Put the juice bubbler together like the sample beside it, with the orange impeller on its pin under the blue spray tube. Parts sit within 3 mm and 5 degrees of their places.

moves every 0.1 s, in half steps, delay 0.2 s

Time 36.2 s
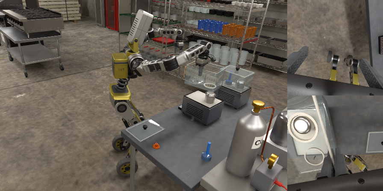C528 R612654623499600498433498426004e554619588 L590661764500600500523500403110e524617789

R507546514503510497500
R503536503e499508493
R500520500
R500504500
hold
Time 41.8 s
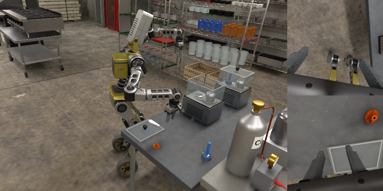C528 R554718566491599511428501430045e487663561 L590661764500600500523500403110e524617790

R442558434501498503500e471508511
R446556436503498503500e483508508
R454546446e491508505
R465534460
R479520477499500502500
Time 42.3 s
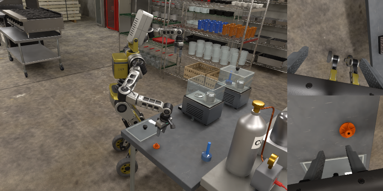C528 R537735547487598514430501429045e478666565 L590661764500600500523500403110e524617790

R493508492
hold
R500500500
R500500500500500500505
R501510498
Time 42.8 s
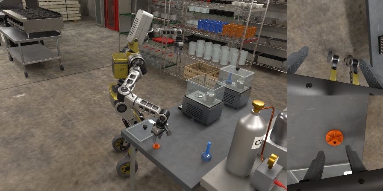C528 R533739542487598514430500429045e478666565 L590661764500600500523500403110e524617790

R502526495498498499500
R504536495
R503538497
R503532499500500500500e511514501
R500524500
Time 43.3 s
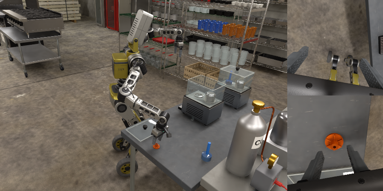C528 R533744542487598513430500428050e479667564 L590661764500600500523500403110e524617790

R498514499
hold
R500500500
hold
R500500500500500500460
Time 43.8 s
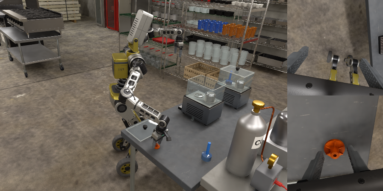C528 R534749541486598513430500428050e481669564 L590661764500600500523500403110e524617790

R500500500500500500460
R500500500500500500460
R500500500500500500492
R500500500500500500492
R504482506500500500492
R509456513
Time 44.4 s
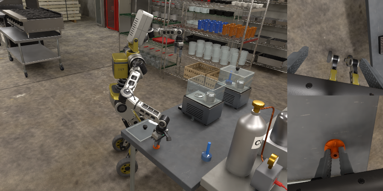C528 R534749541487598513430500428017e481669564 L590661764500600500523500403110e524617789

R524438529e495484498
R542430548500502500500e504488495
R553426562e517490492
R555428567502502501500e526490490
R556430565502502501500e534490489
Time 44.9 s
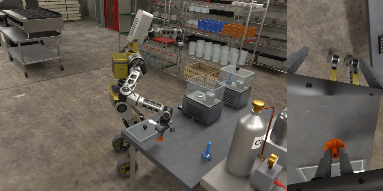C528 R541735549487598513430500429017e480666564 L590661764500600500523500403110e524617789

R556432565e541488488
R557432568500502500500e550486487
R557432568e556484488
R557432568502502501500e566482490
R559434569502502501500
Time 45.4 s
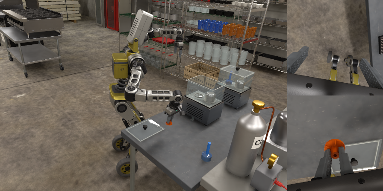C528 R556716568487598513429500430017e490663561 L590661764500600500523500403110e524617789

R560434567
R557434568500502500500
R557436568
R559436569
R561436569501502498500
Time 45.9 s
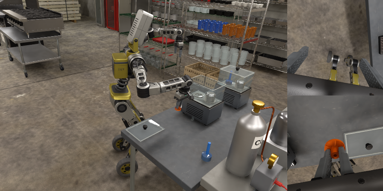C528 R572697586487598513427499431017e509655559 L590661764500600500523500403110e524617790

R560438571
R559440573500502500500
R559442573502502501500
R561444574e573444547
R560446576501502498500
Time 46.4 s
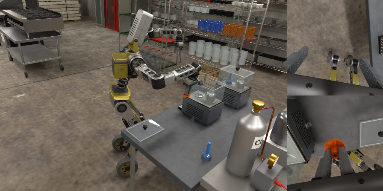C528 R590679608487598514426499432017e536640567 L590661764500600500523500403110e524617790

R561450578
R563456579500502500500
R564464582500502500500
R562474585
R561488589501502498500
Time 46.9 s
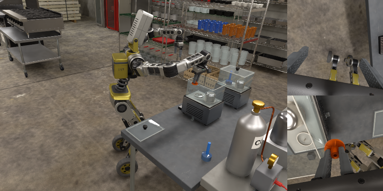C528 R606667627487598514425499433017e551629580 L590661764500600500523500403110e524617789

R562504592
R555524582500502500500
R544544566
R529568542501502498500
R514590517
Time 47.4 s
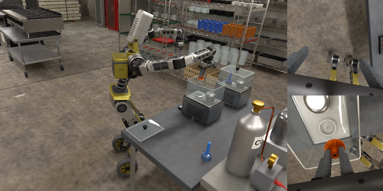C528 R622667650487598514424499435017e567625604 L590661764500600500523500403110e524617789

R504602502
R501606498e505536489
R500590500
R498568499
R498540499
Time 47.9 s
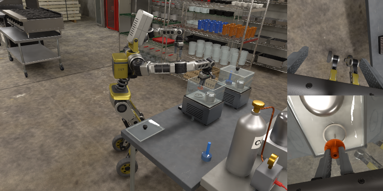C528 R625693654487598514424500435017e571634607 L590661764500600500523500403110e524617789

hold
hold
hold
hold
hold
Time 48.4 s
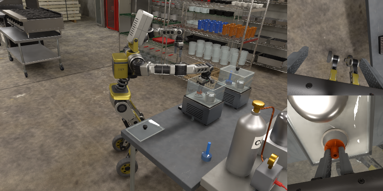C528 R625700654488598515424500435017e571638607 L590661764500600500523500403110e524617790

R498504499
R496508498498500499500
R496518498
R498526499
R500526500
R500522500
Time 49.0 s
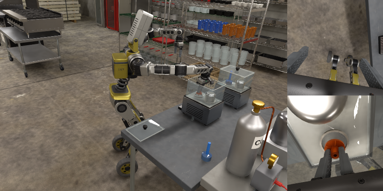C528 R624703654488598514424500435017e571639606 L590661764500600500523500403110e524617790

R500518500
R500514500
R500508500
hold
hold
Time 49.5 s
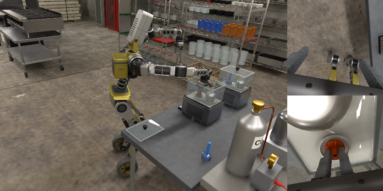C528 R624708654488598514424500435017e571641607 L590661764500600500523500403110e524617790

R500502500500500500517
hold
hold
hold
R500482500
R500452500
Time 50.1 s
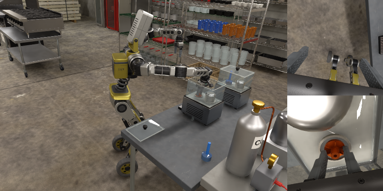C528 R624708654488598514424500435034e571642607 L590661764500600500523500403110e524617790

R500420500
R502400501
R502392501
R500394500
R497408488
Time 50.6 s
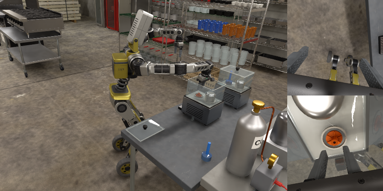C528 R624693654488598514424500435034e570635606 L590661764500600500523500403110e524617790

R492430464
R489454433498500499500
R485472407494498495500
R483484393491498491500
R483492389489498491500e456496432
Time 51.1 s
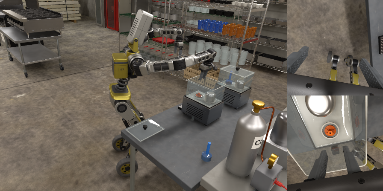C528 R623671646489598513424500435034e567627603 L590661764500600500523500403110e524617790

R483502387488498492500e453502435
R485508388488498492500e455510440
R485514388489498491500
R487520389489498491500
R491524390491498491500
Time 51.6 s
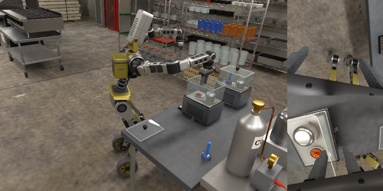C528 R618669616497600504425500434034e555627585 L590661764500600500523500403110e524617790

R492530393491498491500
R492536393489498491500
R493542394489498491500
R494546396489498491500
R496548397489498491500
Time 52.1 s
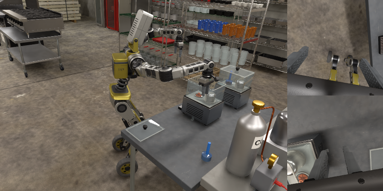C528 R615677583507600493427500432034e541636570 L590661764500600500523500403110e524617790

R498550398489498491500
R497552400489498491500
R498554403489498491500
R498554403489498491500
R500554403490498489500
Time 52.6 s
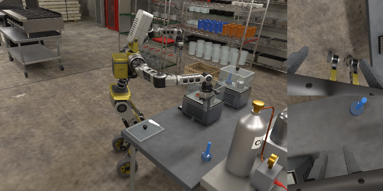C528 R614690558514598485428500431034e534642566 L590661764500600500523500403110e524617790

R501554402490498489500
R498554403490498489500
R499554405492498490500
R500548419493498492500e522500510 Le500500500
R502536437493500492500
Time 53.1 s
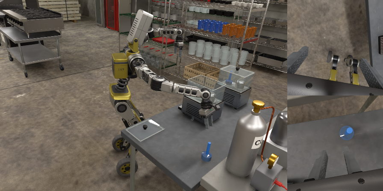C528 R613705531524594476429500429034e531646564 L590661764500600500523500403110e524617790

R504518462494500493500
R500510485
R502502496
hold
hold
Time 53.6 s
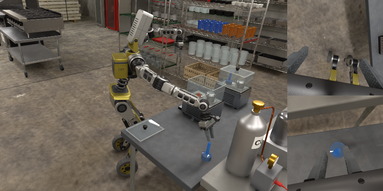C528 R613713516529591471430500429034e535647566 L590661764500600500523500403110e524617790

R503524499500500500526
R505548498
R505560498
R503556499
R500544500
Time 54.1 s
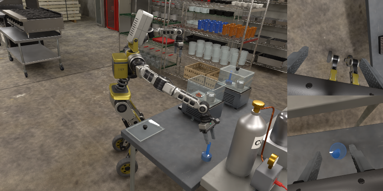C528 R613718516529591471430500429060e538649567 L590661764500600500523500403110e524617790

R500532500
R500518500
hold
hold
hold
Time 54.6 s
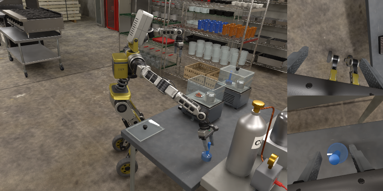C528 R614729516529591471430500429060e543654570 L590661764500600500523500403110e524617790

R500500500500500500460
R500500500500500500460
R500500500500500500460
R500500500500500500480
hold
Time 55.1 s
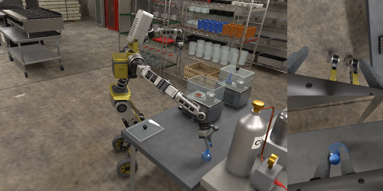C528 R614729516529591471430500429017e543654570 L590661764500600500523500403110e524617790

hold
R500484500500496500500
R500454500500490500500
R501424503500480500500
R503404508500470500500
R503396512500464500500
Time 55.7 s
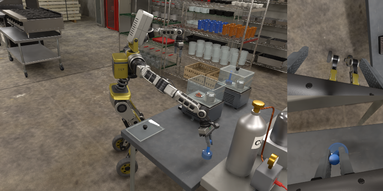C528 R614723516530591473434500425017e540652569 L590661764500600500523500403110e524617790

R503394517500464500500
R503396521502464501500
R505396528502462501500
R506400540500462500500
R505406551500462500500
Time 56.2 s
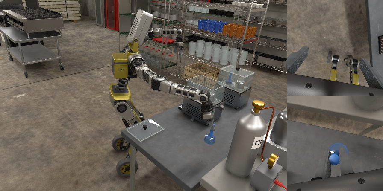C528 R615694520538591485463500407017e532645564 L590661764500600500523500403110e524617790

R507416562500462500500
R509426577500462500500
R510440590500464500500
R508452598500464500500
R508460603502462501500
